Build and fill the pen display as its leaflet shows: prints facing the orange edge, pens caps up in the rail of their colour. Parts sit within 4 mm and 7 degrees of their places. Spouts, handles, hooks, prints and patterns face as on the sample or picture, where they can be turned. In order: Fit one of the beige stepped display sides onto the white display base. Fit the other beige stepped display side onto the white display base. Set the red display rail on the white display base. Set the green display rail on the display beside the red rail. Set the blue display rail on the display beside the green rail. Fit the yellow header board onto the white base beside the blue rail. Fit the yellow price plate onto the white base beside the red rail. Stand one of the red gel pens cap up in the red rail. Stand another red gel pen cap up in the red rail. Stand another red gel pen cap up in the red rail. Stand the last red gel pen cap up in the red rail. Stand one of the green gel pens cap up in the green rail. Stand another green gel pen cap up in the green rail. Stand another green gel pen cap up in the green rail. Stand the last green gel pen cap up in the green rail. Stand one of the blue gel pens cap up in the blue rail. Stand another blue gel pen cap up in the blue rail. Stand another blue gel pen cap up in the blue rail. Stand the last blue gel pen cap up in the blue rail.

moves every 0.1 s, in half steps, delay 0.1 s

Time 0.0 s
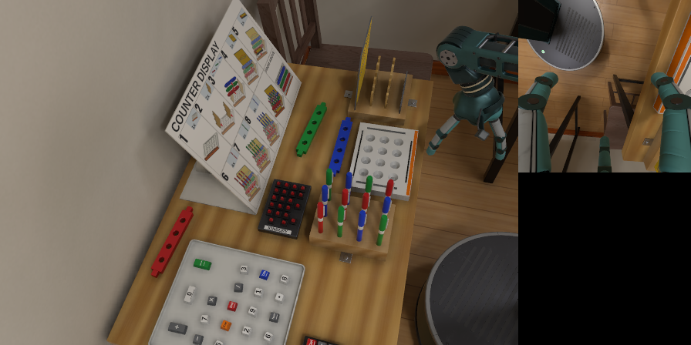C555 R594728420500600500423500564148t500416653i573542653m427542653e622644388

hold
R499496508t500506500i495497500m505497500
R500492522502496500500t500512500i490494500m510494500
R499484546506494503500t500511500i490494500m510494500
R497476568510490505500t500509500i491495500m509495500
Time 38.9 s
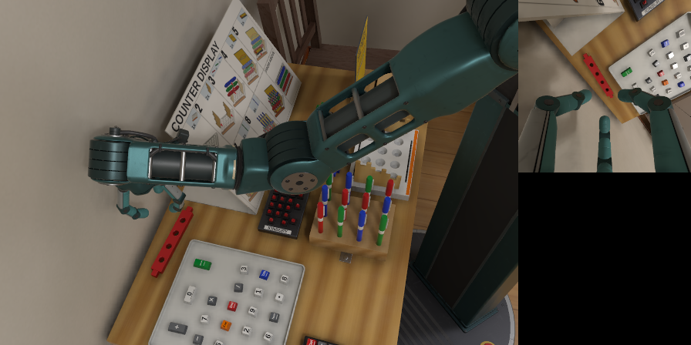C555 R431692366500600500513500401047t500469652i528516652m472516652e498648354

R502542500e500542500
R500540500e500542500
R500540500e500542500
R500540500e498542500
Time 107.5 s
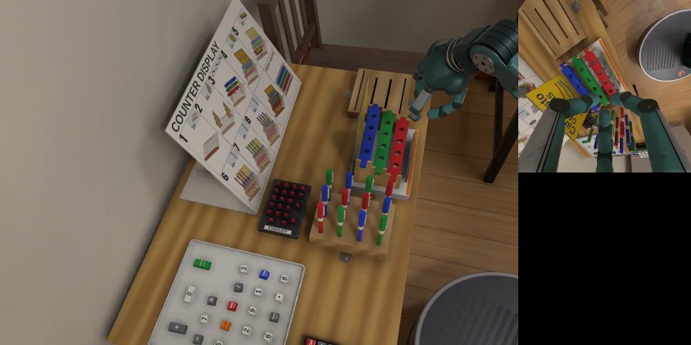C555 R561687407482598505523509403020t500482653i516509653m484509652e620648340

R458506423497500488500
R453508415495500487500
R453508413495500487500
R453508415495502487500
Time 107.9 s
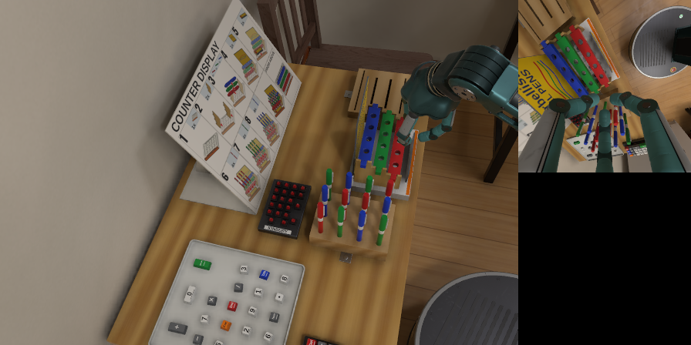C555 R553689392490599503523506403020t500482653i516509653m484509652e619648341

R460512425495502487500
R468514440495500489500
R480520464
R490526483498500498500
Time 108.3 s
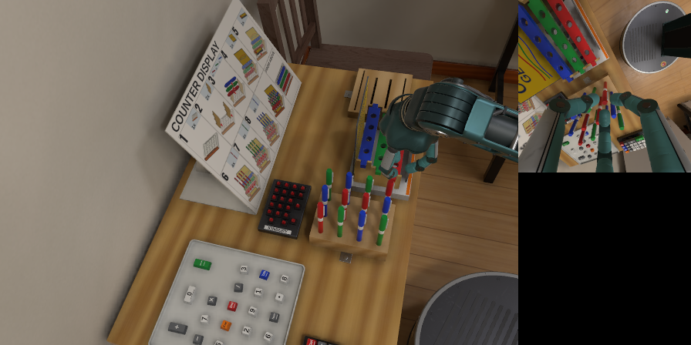C555 R545691377499600501523501403020t500482653i516509653m484509652e612647342

R498520496
R500508500
hold
hold
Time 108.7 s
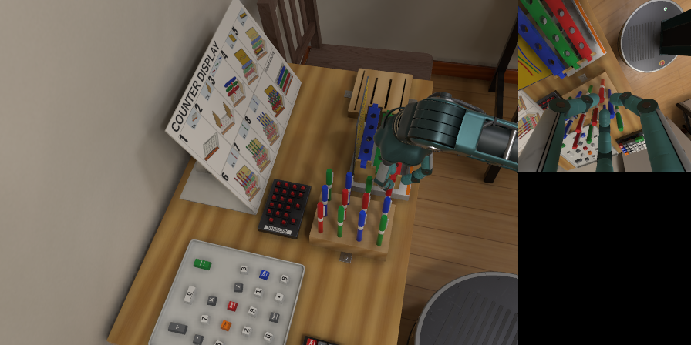C555 R544695374500600500523500403020t500482653i516509653m484509652e611647342

R498512502
R496522504
R496528504498500500500
R498526502
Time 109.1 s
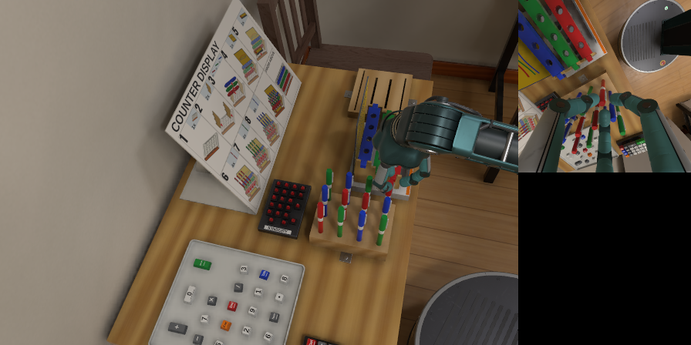C555 R543698375500600500523500403020t500482653i516509653m484509652e611647342

R500518500
hold
hold
hold
R500500500t500505500i495497500m504498501
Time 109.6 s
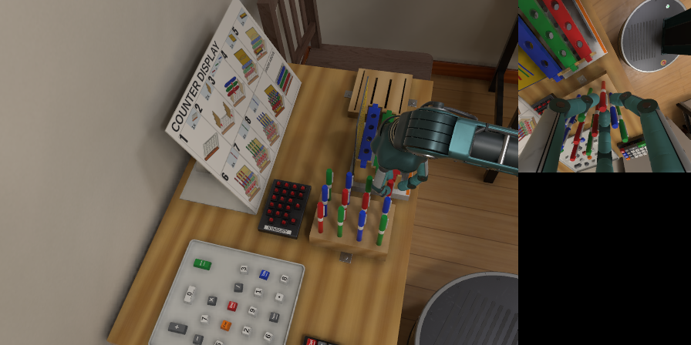C555 R543701375500600499523499403020t500482653i516509653m484509652e611647342

R500502500
Rt500505500i495497500m504498500
Rt500501500i498499499m502499499
Rt500511494i486492491m514492491
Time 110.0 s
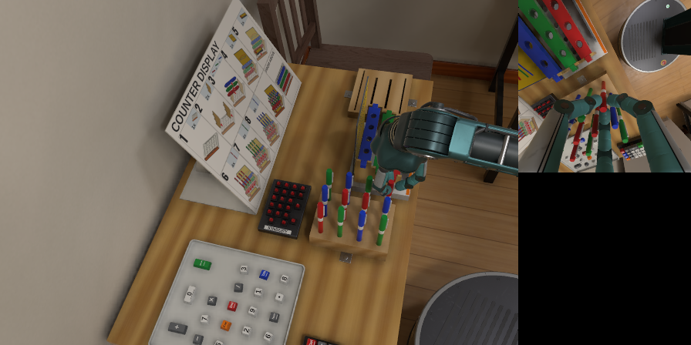C555 R543701375500600499523499403011t500486653i511507653m487508653e611647342

R500498500t500520488i476486482m525485482
R500484500t500523485i472484478m529483477
R500462500t500521487i475486481m527484480
R498432500t500518490i479488485m524486484
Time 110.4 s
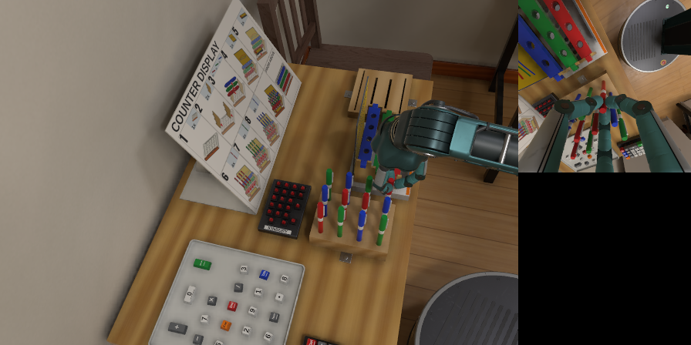C555 R543699375500600499523499403007t500488651i509505651m489507651e611647342

R500412502502500500500t500518489m524486483
R501412506t500520488i477487483m526485481
R506428517t500522486i474485480m529483478
R513456546t500525484i471483476m531482474
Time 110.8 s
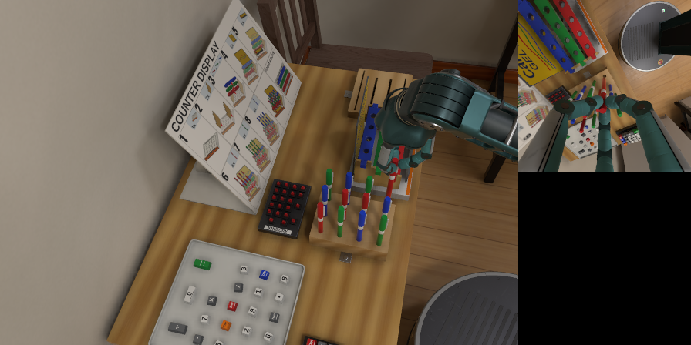C555 R543682376499600500523501403007t500488651i509505651m489507652e609647343

R522482573t500520488i477487483m526485481
R528496596t500518489i479488485m524486483
R533498606
R535500610
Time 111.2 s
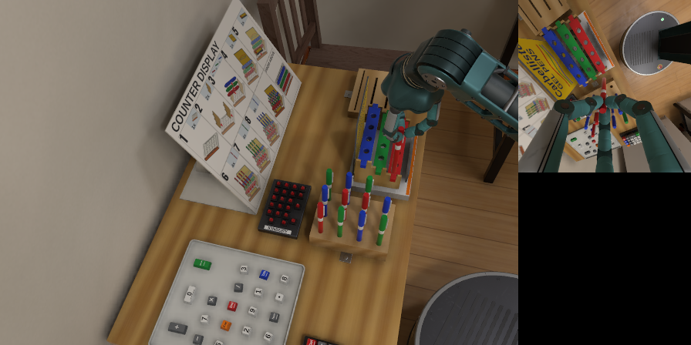C555 R548678391500600500523500403007t500488651i509505651m489507652e607646346

R535500610t500521487i476486482m527484480
R535500608500498500500t500524485i473485478m530482476
R532500600t500526483i471483475m532481473
R524506579m532481473
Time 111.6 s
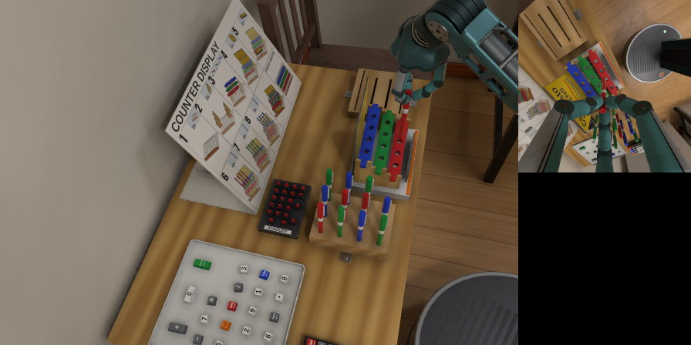C555 R556678414500600499523499403006t500488651i508505651m489506652e605645354

R517514552m532481473
R509524525t500524485i474485479m529482476
R503528508t500518490i480488486m523485484
R500522498m523485484
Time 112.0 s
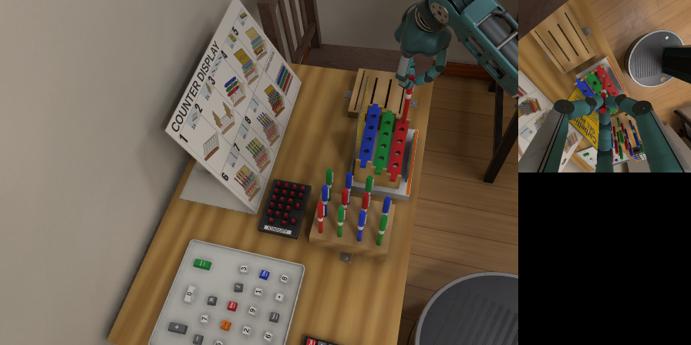C555 R559683424500600499524499403007t500488651i509505651m489507652e604644359

Rt500518489m523485483
Rm523485483
Rm523485483
Rm523485483
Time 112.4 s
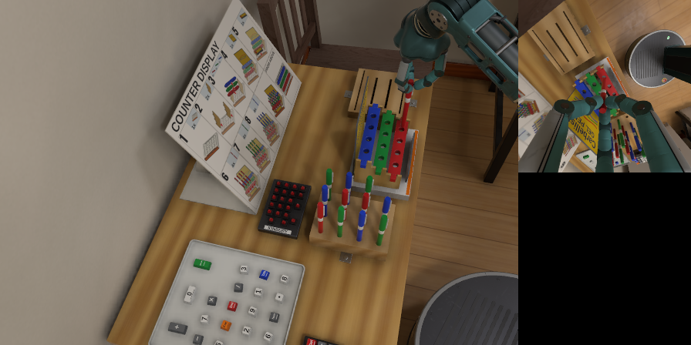C555 R559684423500600500524500403007t500488651i509505651m489507652e605644358

Rm523485483
Rm523485483
Rm523485483
Rm523485483
Rm523485483
Rm523485483
R498506500m523484483
R498512500m523484483
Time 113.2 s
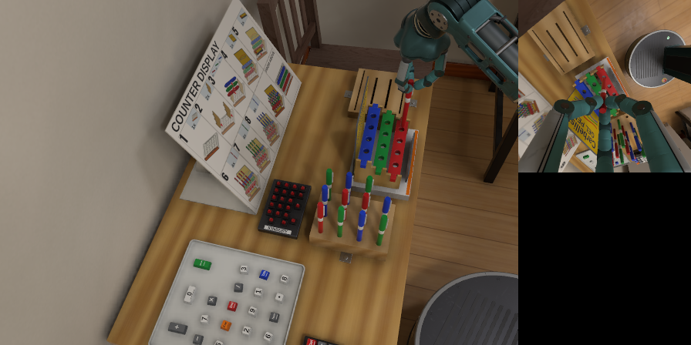C555 R559684423500600500524500403007t500488651i509505651m489507652e605644358

R498520498m523484483
R500524498m523484483
R500518500m523484483
Ri480489486m523484483
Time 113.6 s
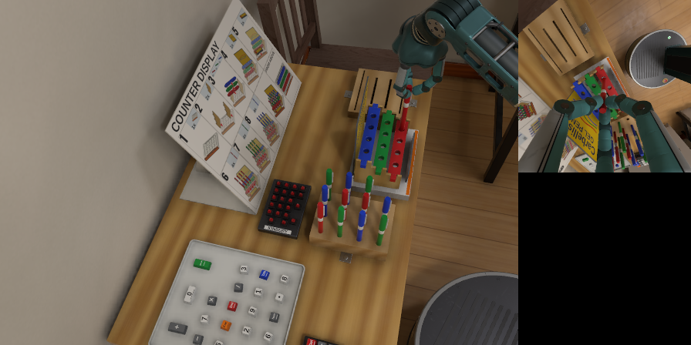C555 R559688423500600499524500403007t500488651i509505651m489507652e605644358

Rt499519489m523484483
Rt499519489m523484483
R500500500t499516491i483490489m520485486
R500510500t499513493i487493492m515488489
R500524500t499510495i490495495m512489492
R502538500t499509496i493496497m510491494
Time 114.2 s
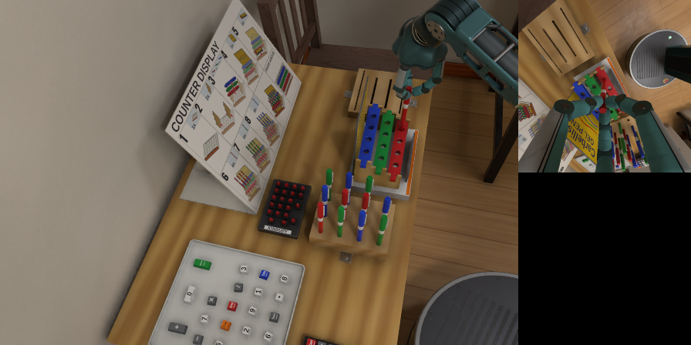C555 R559690423500600500524500403007t500488651i509505651m488507652e606644357

R502546500t499508496i495497497m509492494
R502542500t499507496i496498497m507493495
R500532500t499506497i496498498m507493496
R500516500i497498498m506493496
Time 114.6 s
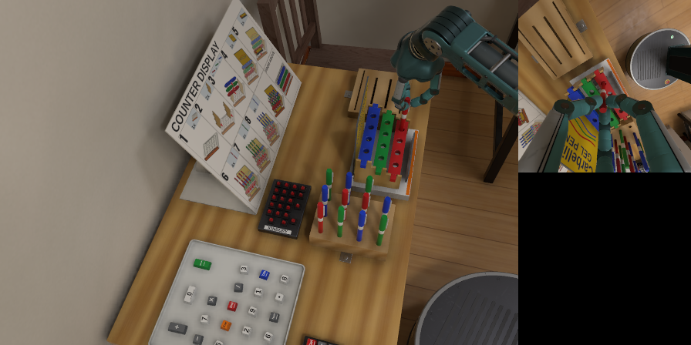C555 R559697423500600499524499403008t500488652i510506652m488507652e606645357

Ri497498499m506493496
Rm506493496
Rm506493496
Rt500505498i498499499m505495497
Rt500502499i499500499m502498499
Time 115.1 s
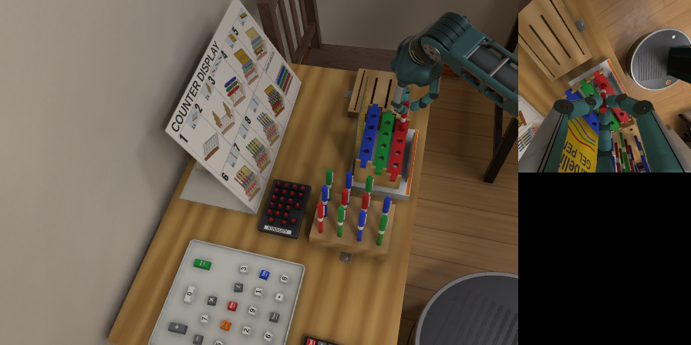C555 R559700423500600500524500403009t500487652i510506652m488507652e606645356

R500498500t500499500i501500500m499500500
Rt500499500i501501500m499501500
R500496500t500498500i502501500m498501500
R500486500t500498500i503501500m498501500
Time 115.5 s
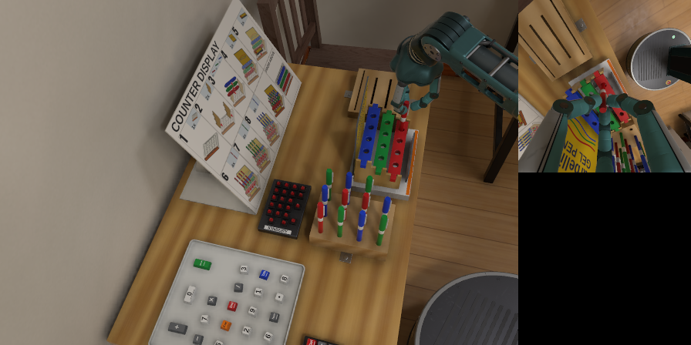C555 R559699423500600500524500403012t500486652i511507652m486508652e606645356

R500474500t500498500
R496466496t500498500i503502500
R494464485
R483476466t500499500
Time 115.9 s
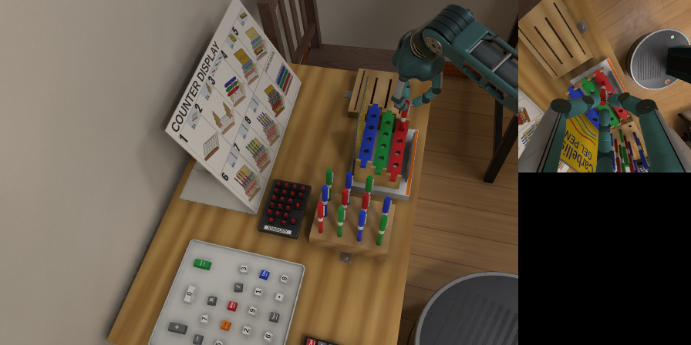C555 R559695423499600500523500403017t500483652i514508652m485509653e606645356

R472492443t500499500
R462502422
R455504411
R454504407
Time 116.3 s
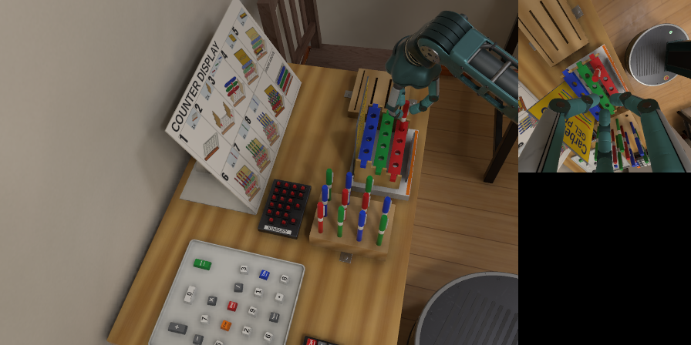C555 R552692410500600500524500403019t500482652i515509652m485509653e607646351

R452502404500500500500
R452502404
R452504404500502500500
R454504407
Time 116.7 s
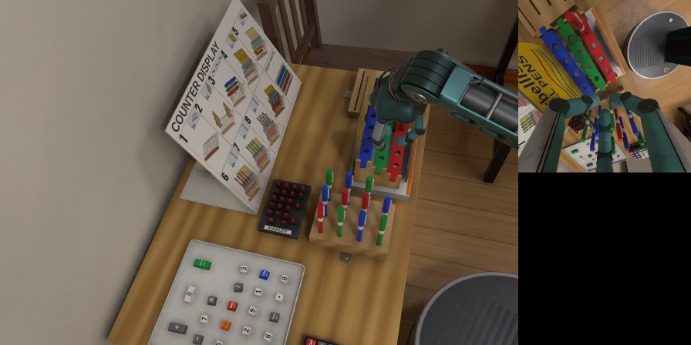C555 R543692393500600501524501403019t500482652i515509652m485509653e606646347

R453502409
R459502417
R465506432
R478520457
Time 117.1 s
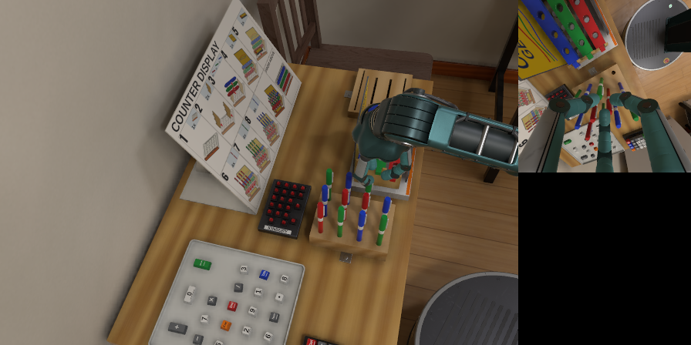C555 R534693374500600501523501403019t500482652i515509652m485509653e602645343

R490532479
R497536494
R500530498
R500518500
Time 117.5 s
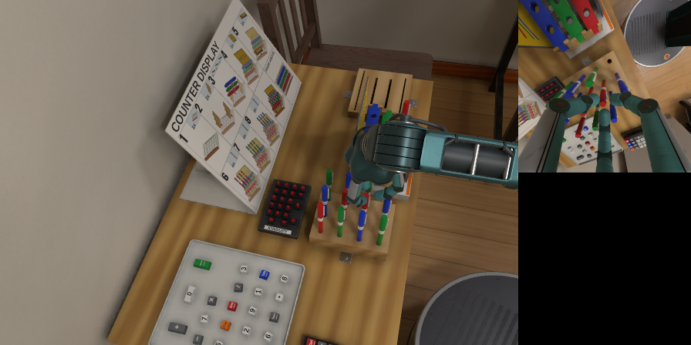C555 R531699368500600501523501403019t500482652i515509652m485509653e600645342

hold
R502504500i502501501
hold
hold
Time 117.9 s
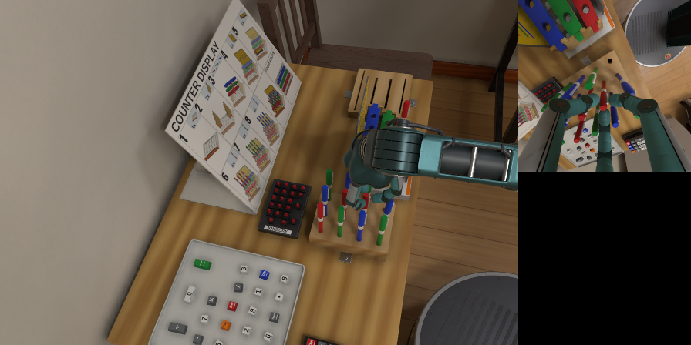C555 R530701368500600500523500403018t500482652i514508651m485509653e600645342

R502504500t500504500i498499501m504497500
R500504500
Rt500505500i497499501m505497500
Rt500505500i497498500
Rt500509495i488493493m513493492
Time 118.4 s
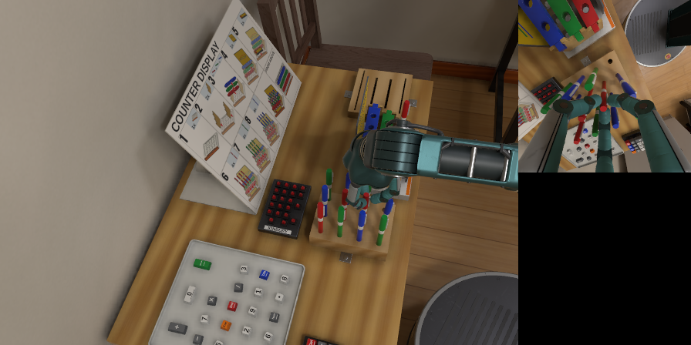C555 R530701368500600500523500403011t500486653i512507653m488507653e600645342

R500498500t500518489i477487483m524486482
R500484500t500516489i479488484m523487483
R500464500t500515491i481489486m521488485
R502442500t500517490i479488485m523487483
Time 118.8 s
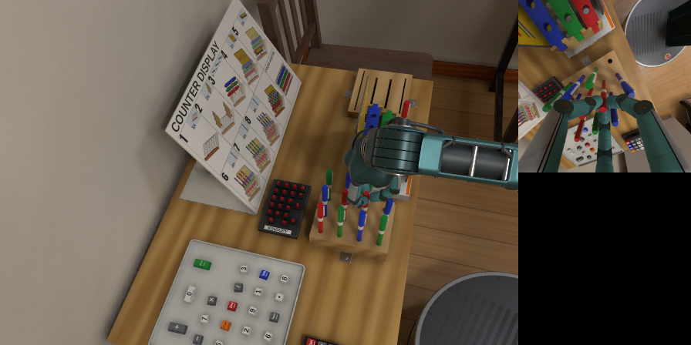C555 R530698368500600500523500403007t500487651i510506651m490506652e600645342

R508432503t500519489i477487483m525485481
R529446509t500520488i476486482m526485480
R556470518500500498500t500523486i473485478m529483476
R583484529t500525483i470483474m532481472
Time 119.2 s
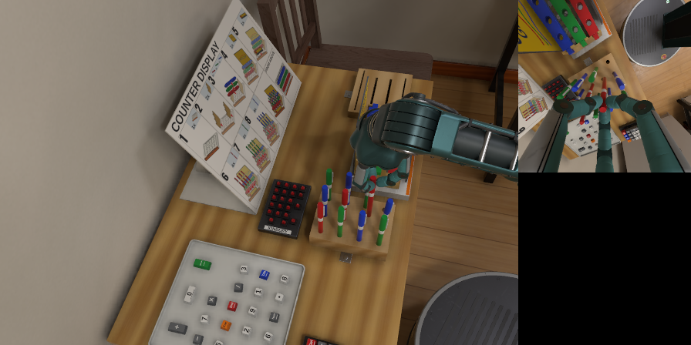C555 R536687370500600500523501403007t500488651i509505651m490506652e604646342

R598488539t500521487i476486481m527484479
R599490553t500522486i474485479m529483476
R589490568i475485480m528483477
R563490587t500520489i477487483m526485480
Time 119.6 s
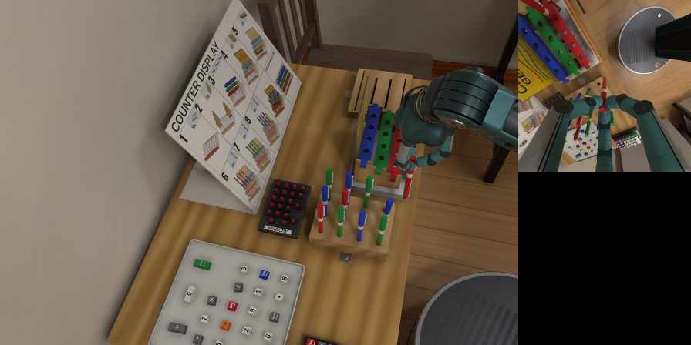C555 R554685378500600500523500403007t500488651i509505650m490506652e616647341

R537490603
R508490611t500522486i474485479m529483476
R490490612500498498500t500525483i471483475m532481471
R479490602t500528480i468482471m535479467
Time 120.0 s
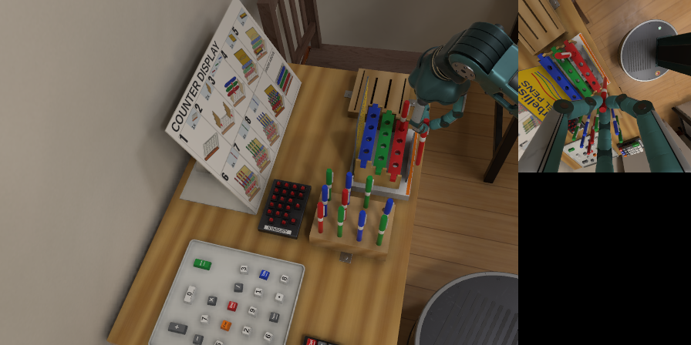C555 R560683399500600500523500403007t500488651i509505650m490506652e616647343

R477494586t500528481
R484506555
R491514527
R497512508
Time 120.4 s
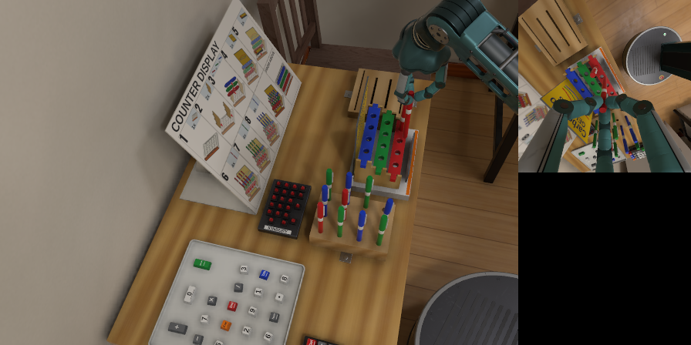C555 R557683415501600499524499403006t500488651i509505650m490506651e606645354

Rt500523486i473485479m530482475
R500500500502500502500t500519489i477487484m526484480
Ri477487483
hold
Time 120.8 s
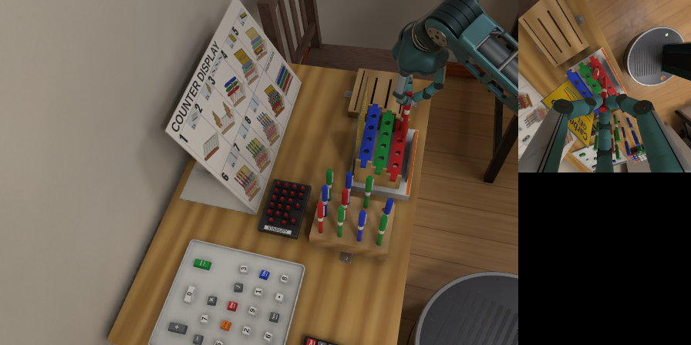C555 R557684415500600500524500403007t500488651i509505651m490506652e606645354

hold
hold
R494504499
R490508499
R492508499
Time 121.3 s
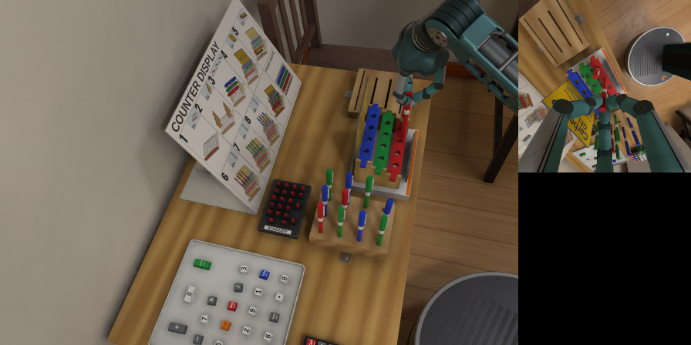C555 R556684415500600500524501403007t500488651i509505651m490506652e606645354

R498508500
R500514500
R500522498
R500516498
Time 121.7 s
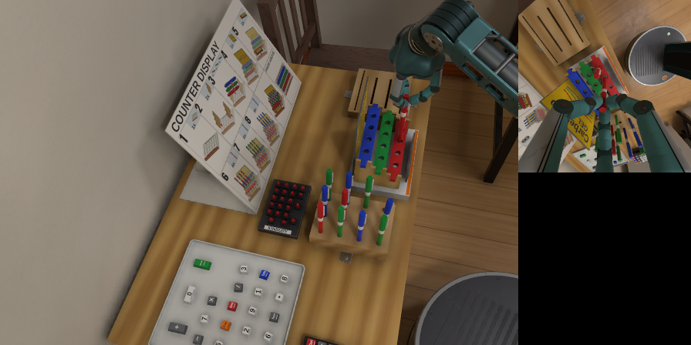C555 R555686415500600500524500403007t500488651i509505651m490506652e606645354

hold
hold
R502512500t500518490i480488486m523485483
R504524500t500513493i485491491m518488488
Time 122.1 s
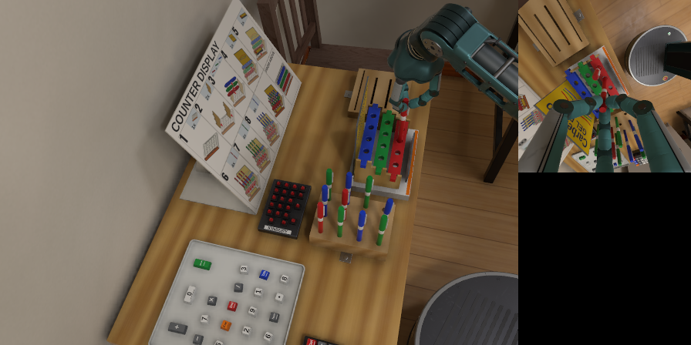C555 R555688415500600500524501403007t500488651i509505651m490506652e607645353

R506540501t500510495i489494494m514490491
R506546503500500502500t500508496i491495495m512492492
R506544501t500507497i493496496m510493494
R502530500t500506497i494497497m508493495
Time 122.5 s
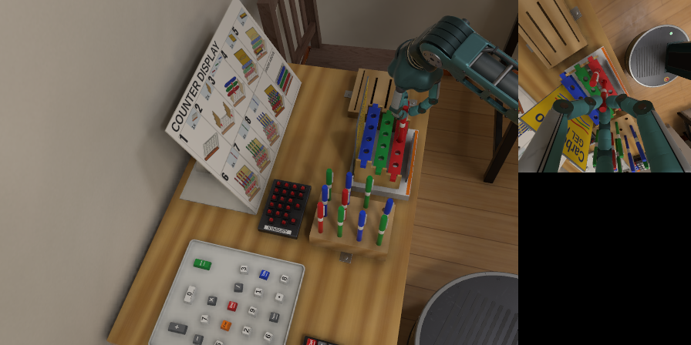C555 R556696415500600500524500403008t500487652i510506651m489506652e608646352

R500516500t500505497i495497497m507494495
Rt500505498i496498498m507494496
Rt500504498i497498498m506495496
Rm506495496
Rt500503499i498499499m504496498
